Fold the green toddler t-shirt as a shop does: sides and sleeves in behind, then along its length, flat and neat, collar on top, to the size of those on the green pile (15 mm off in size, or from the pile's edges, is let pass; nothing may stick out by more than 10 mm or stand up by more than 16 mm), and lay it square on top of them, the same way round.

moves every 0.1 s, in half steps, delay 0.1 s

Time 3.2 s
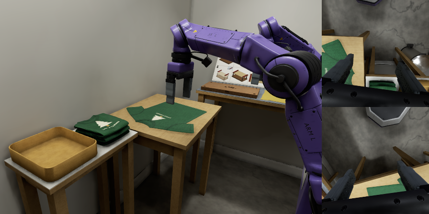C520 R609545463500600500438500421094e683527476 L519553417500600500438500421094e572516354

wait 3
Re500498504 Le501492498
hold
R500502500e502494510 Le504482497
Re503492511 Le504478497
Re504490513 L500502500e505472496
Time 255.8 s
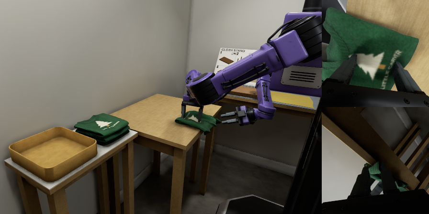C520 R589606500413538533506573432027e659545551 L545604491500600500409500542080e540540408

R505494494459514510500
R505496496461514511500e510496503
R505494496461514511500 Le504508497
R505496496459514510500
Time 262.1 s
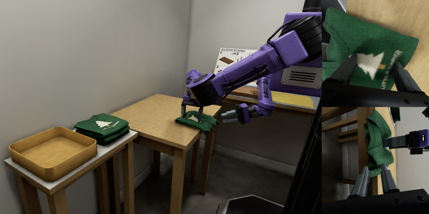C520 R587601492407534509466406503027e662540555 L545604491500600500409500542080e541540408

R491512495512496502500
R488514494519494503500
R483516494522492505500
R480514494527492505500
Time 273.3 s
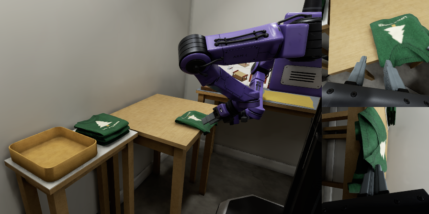C520 R573601493404524510475404488004e654543553 L557592457442567547577527557040e526512397

L515516485493534530500e508506542
L514516487493534530500e508508540
L514516487493534530500
L514516489491532531500
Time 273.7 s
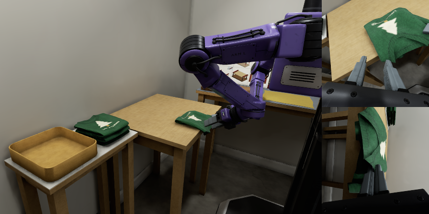C520 R573601493404524510475404488004e654543553 L559595455441559556581542541040e527512404

L513514493488530532500
L510514494487528534500
L510514494486526536500
L510514494485524537500
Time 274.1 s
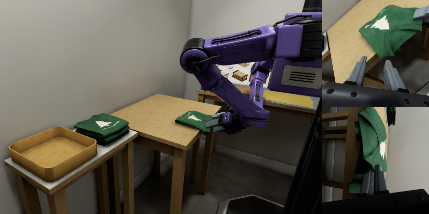C520 R573601493404524510475404488004e654543553 L561597454442552563578558525040e530514411

L510514494485522537500
L509512496485522537500
L509512496485520537500
L507512495483520538500
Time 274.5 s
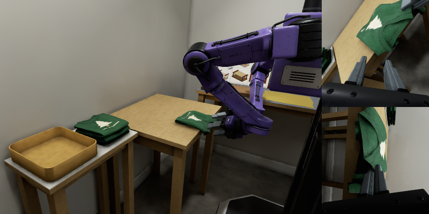C520 R573601493404524510475404488004e654543553 L562599453440544567567574510040e534517420

L507514495483520538500
L506514497483522538500
L508514497485522537500e530526529
L507512499485522537500e518528509
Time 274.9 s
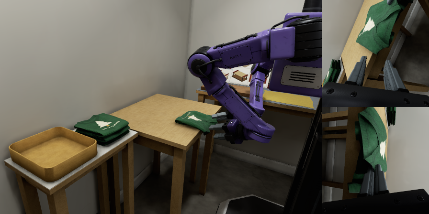C520 R573601493404524510475404488004e654543553 L564602452439538570550587496040e540521428

L507514499485522537500e507532490
L505512498486520536500e499532477
L505512498486518531500e492530467
L504510500490514524500e489524465
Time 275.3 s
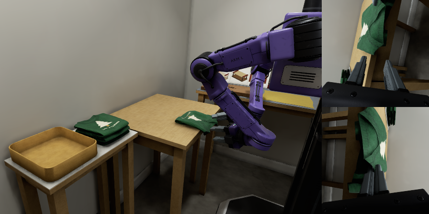C520 R573601493404524510475404488004e654543553 L565604452441531575530594485040e542525428

L502508501493512519500e490518468
Le493510478
L502502501497504505500
L500500500
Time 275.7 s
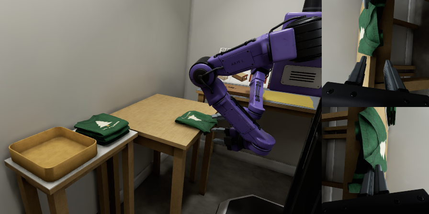C520 R573601493404524510475404488004e654543553 L565605452443528577518596479040e541529423

hold
hold
L498500504499500502497e497502494
L496502507498502504500e493502487
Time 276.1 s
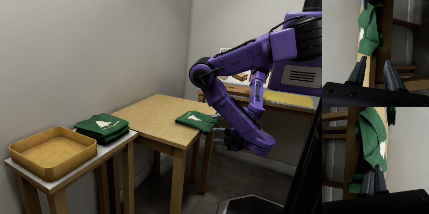C520 R573601493404524510475404488004e654543553 L565605452443528577517596478040e540529422

L492504512496502507500e491504482
L489504517497502510500e492502485
L485504521495504513500e495498493
L483504525495504513500
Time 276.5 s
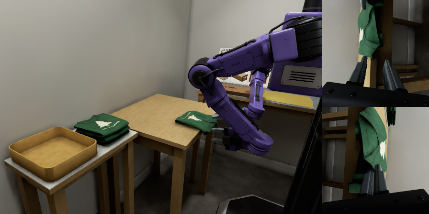C520 R573601493404524510475404488004e654543553 L564605454443527577513596476037e539529420

L482504527493504514500
L481504528494504512500
L479502527494504511500
L479500527498502508500
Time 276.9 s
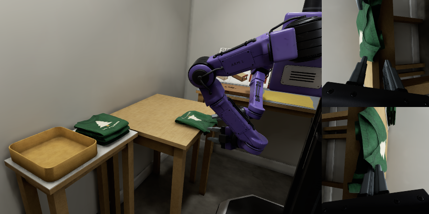C520 R573601493404524510475404488004e654543553 L561606458442525578505596473037e539528421

L479500527499502506500
L477498527
L478498525498502504500
L479498523498500504500
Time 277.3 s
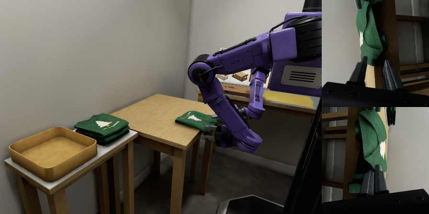C520 R573601493404524510475404488004e654543553 L558606462442523578501596472037e539527422

L485498517498500504500
L489498512
L494500508
L495500504
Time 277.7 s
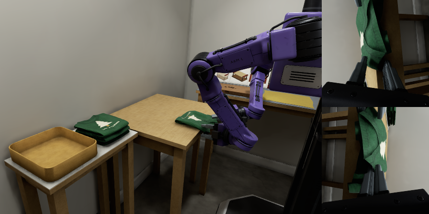C520 R573601493404524510475404488004e654543553 L555606465442523578500596472037e539525423

hold
hold
hold
L500498500503500499496
hold
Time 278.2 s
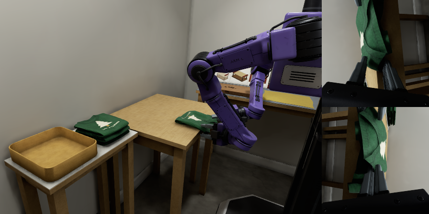C520 R573601493404524510475404488004e654543553 L555606466442523578499596472037e539525423

L499498497504500497496
L499496497502498496500
L499496497503498495496
hold
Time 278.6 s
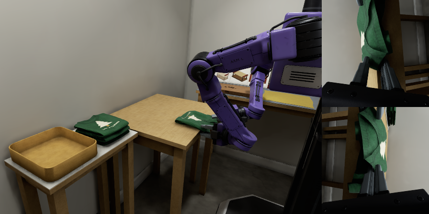C520 R573601493404524510475404488004e654543553 L555606465442522579501596473029e538525422

L501496498505500496496
hold
L499496497504498497496
L499498497502498496500
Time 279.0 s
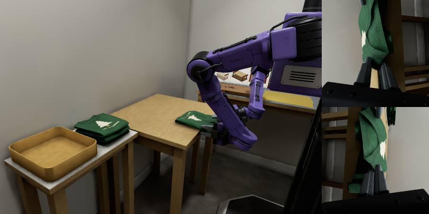C520 R573601493404524510475404488004e654543553 L555605465442522579503597475021e538524422

L499498497502498496496
hold
L500498500501500498497
hold
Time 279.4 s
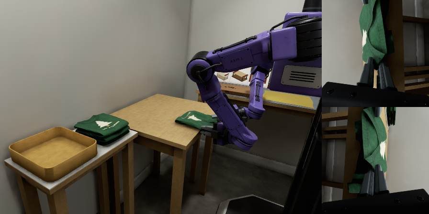C520 R573601493404524510475404488004e654543553 L555605465442523578505597476013e538524422

L500500500500500500497
hold
L500500500500500500497
hold
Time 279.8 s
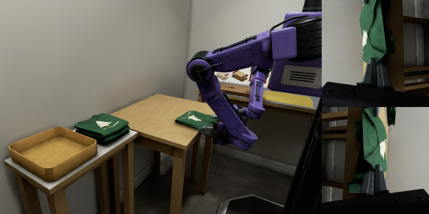C520 R573601493404524510475404488004e654543553 L555605465442523578505597476005e538524422

hold
L500500500500500500506
hold
hold
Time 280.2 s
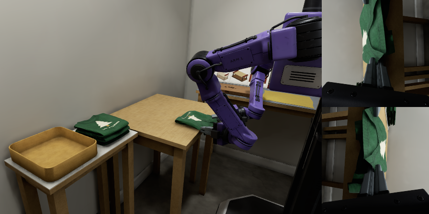C520 R573601493404524510475404488004e654543553 L555605465442523578505597476004e538524422

hold
R498496499496500500500 L500494500502500496500
R497492501491502500500 L499488502504498493500
R494484503483504498500 L496476503505498487500
R493480505477504497500 L495468502507496481500
R489472508470506498500e511482514 L491460504510496476500
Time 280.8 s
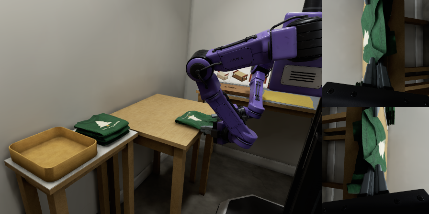C520 R572600493404525510474404492004e654542553 L554603465442524578509597477004e537522421

R486468509466506496500 L488456505512494472500
R485464512469506495500 L486452509509496473500
R482462513474504493500 L484452510506496476500
R479460514481502493500 L483452511501498480500
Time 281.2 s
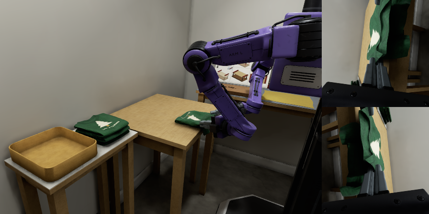C520 R571596495404528508473404509004e656539556 L553597466444528578522596482004e533515418

R478458516487502491500 L480454512498498486500
R476456517492502489500 L477454515496500487500
R475456518493500487500 L474456516495500488500
R473456518495500488500 L473458518493500487500
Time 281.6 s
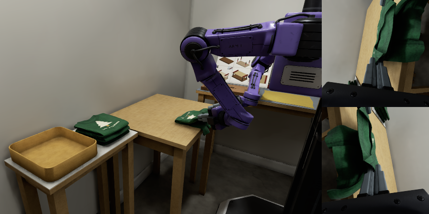C520 R567589498406533507469407518004e656534559 L550589468446533577532593482004e530504415

R472456519493500487500 L472460519493500487500
R471458521493500487500 L471462521493500487500
R471462521493500487500 L468464522495500488500
R468464522494500490500 L468466522495500488500
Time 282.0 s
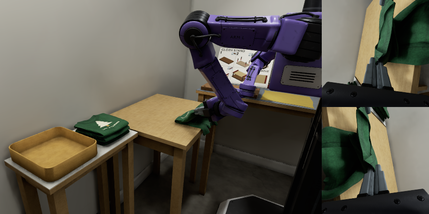C520 R563583501408540506462410521004e655528562 L545583471448540576538590479004e528493410

R468468522494500490500 L467470521495500488500
R466470523495500488500 L466472523495500488500
R465472525495500488500 L465472525493500487500
R462472525495500488500e494474508 L464472526492500489500
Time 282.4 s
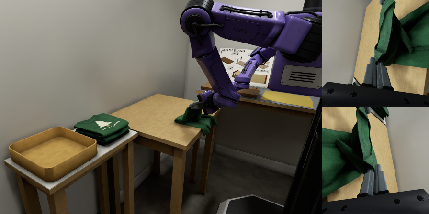C520 R558577504411545504457413524004e655522564 L540578474451545575543587476004e528485405

R461472527494500490500 L462474525494500490500
R461474527492500489500 L461476527495500488500
R461476527492500489500 L459478526495500488500
R462480525494500490500 L462480525495500488500
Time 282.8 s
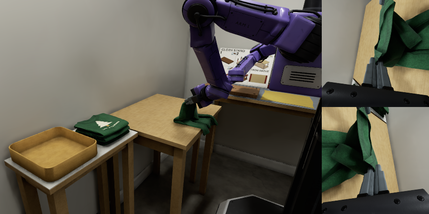C520 R552573508414551503452417527004e653518565 L535574479454550573548583473004e528478400

R463482524496500491500 L465482525496500491500
R469488520497500492500 L472486519495500493500
R478490516497500494500 L478492516
L486494509497500496500
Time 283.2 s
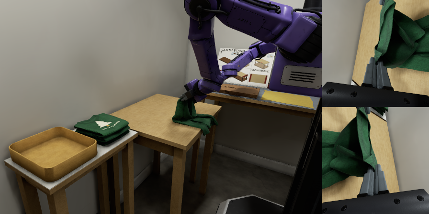C520 R546570512417555501448420530004e651514566 L529571483457555571553580471004e529474398

hold
hold
hold
hold
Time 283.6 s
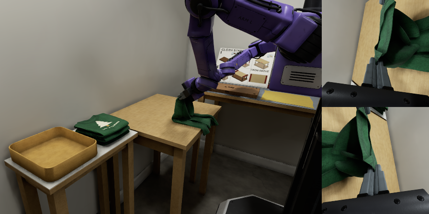C520 R545570514417556500446421531004e650513566 L527570484457556571554579470004e530473397

hold
R500500500
R497500501 L500500500
R494500503 L496500503
R490500506 L492500507
R483500511 L482500513
R475500518 L475502518
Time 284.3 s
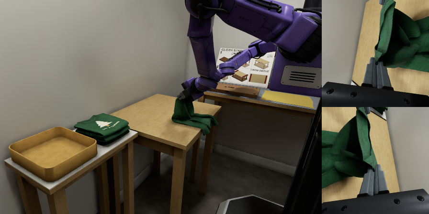C520 R544570514417556500446421531004e650513566 L527570484457556571554579470004e530473397

R468500524 L468502524
R464500526 L464502526
R461502527 L461502527
R460502529 L459502526
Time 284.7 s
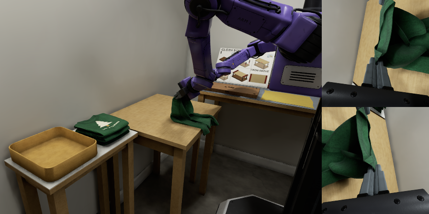C520 R540570517417557500446421531004e648512566 L522571488457556571554579470004e530474399

R460504529 L459502528
R459504528 L459504528
R459504526 L460504529
R459504528501500503500e479506493 L461504527502502501500
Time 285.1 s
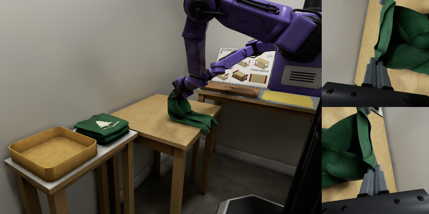C520 R534571522418557500446421531004e645512565 L516571492457556571554579470004e529476400

R459508526e483512494 L459508526503500504500
R459512526503500504500 L458512525
R459514526503500504500 L458514525503500504500
R459518526503500504500 L458516525503500504500
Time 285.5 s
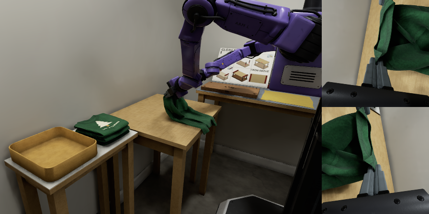C520 R527572526417556501447421530004e642513565 L510572496457555571553580470004e529479402

R459518526503500504500 L460518525
R460520525503500504500 L461522523503500504500
R461522523502500505500 L461522523502500505500
R464524522502500505500 L462524521502500505500
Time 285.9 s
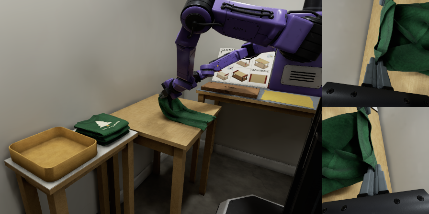C520 R521575531416554501448419529004e638515563 L503575501456554572552581471004e528484404

R465526520502500505500 L464524522502500505500
R465526520503500504500 L467526521503500504500
R468530519503500504500 L468530519503500504500
R468532517502500505500 L467532517504500505500
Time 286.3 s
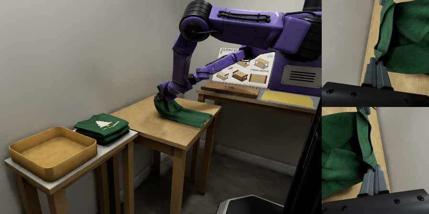C520 R515579534415552502451418528004e634518561 L497579504455552573549582472004e527490407

R471532517503500506500 L470532514
R475530514 L473530513502500505500
R480524512 L479524510
R485518508501502503500 L485518508501500503500
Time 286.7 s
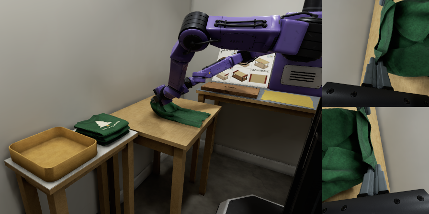C520 R510584537413550502453416527004e631522558 L493584507454550573548584473004e527497408

hold
L496506503
hold
R500500500
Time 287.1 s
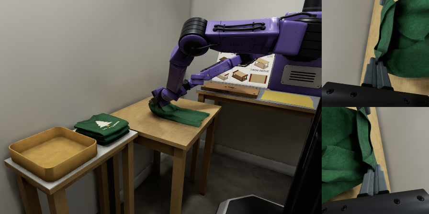C520 R508586538413549503454415527004e630525557 L491587508453549574547584474004e528500409

hold
hold
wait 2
R504500497 L504498497 B502500500
R506500497 L506498497 B503500500
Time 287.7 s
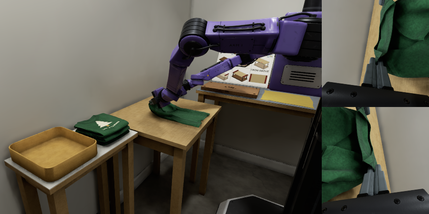C520 R508586538413549503454415527004e630525557 L491587508453549574547584474004e528500409

R509500496 L510500494 B505500500
R513500493 L513502493 B507500500
R518500491 L518500491 B509500500
R522500489 L520500488 B509500500
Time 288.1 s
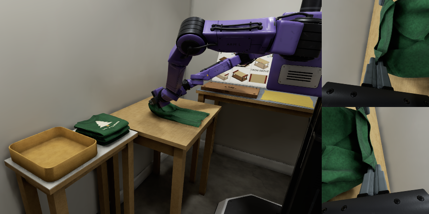C520 R508586538413549503454415527004e629525558 L490587508453549574547585474004e526500410

R524500488 L525500486 B511500500
R529500483 L529500483 B512500500
R530500482 L529500483 B513500500
R532502483 L532502483 B514500500
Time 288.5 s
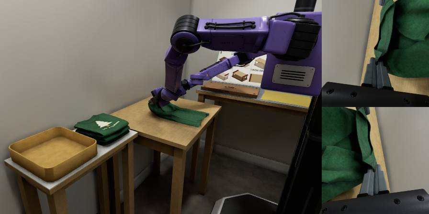C520 R507586538413549503454415527004e628525562 L490587508453549574547585474004e521498411

R534500482 L534500482 B516500500
R537500481 L537500481e500486500 B516500500
R538500479 L538500479e500486500 B516500500
R539500477 L538500479e499488493 B516500500
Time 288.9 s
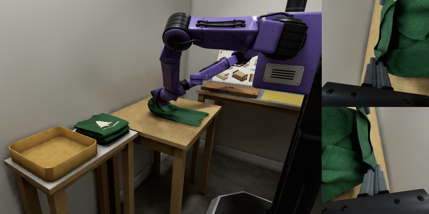C520 R507586539413549503454415527004e626525566 L489587509453549574547584474004e515497413

R541500478 L539500477e499490493 B517500500
R540500480 L539500477e498494490 B517500500
R538500479 L538500479e498492490 B516500500
R538500479 L538500479e499494493 B516500500
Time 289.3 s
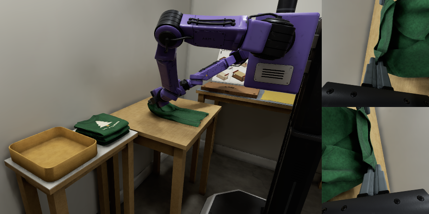C520 R507586539413549503454415527004e624526571 L489587509453549574547584474004e509495416

R536498478 L538498479 B515500500
R534500482 L535500480 B514500500
R532500481 L533500483 B513500500
R532500483 L531500484 B513500500
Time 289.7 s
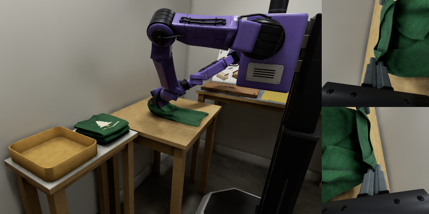C520 R507586539413549503454415527004e622526575 L489587509453549574547584474004e503494418

R528500485 L528500485 B511500500
R525500486 L525500486 B510500500
R522500489 L522498489 B508500500
R519500490 L519498490 B507500500
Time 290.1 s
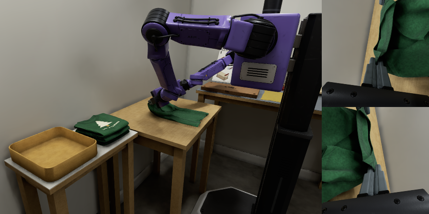C520 R507586538413549503454415527004e621527578 L489587509453549574547584474004e499493420

R515500492 L514500491 B505500500
L510500494 B504500500
R506498497 L506500497
hold
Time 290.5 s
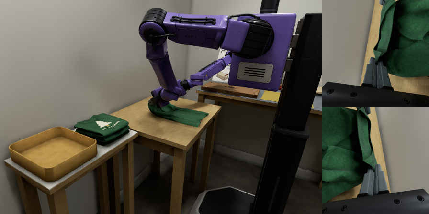C520 R507586538413549503454415527004e620527579 L490587508453549574547584474004e497493421

hold
hold
hold
hold
hold
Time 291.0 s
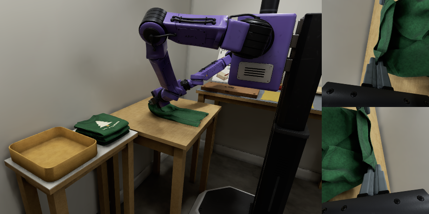C520 R508586538413549503454415527004e620526579 L490587508453549574547584474004e496493421

hold
R500500500
R497500501497500496500 L497500501499500497500
R494502503497500494500 L494502503497500494500
R488504505493500487500 L487504507493500487500
R485506508491500482500 L485506508490500481500
